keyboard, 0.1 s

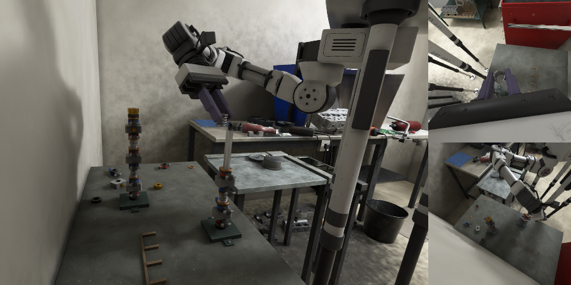R 21 66 500, 50 71 -49, -70 0 -71, 25. Base. Camera 1167, 2 25 97, 100 -8 0

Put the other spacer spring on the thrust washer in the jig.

> d8 r4 w14 q1 x25
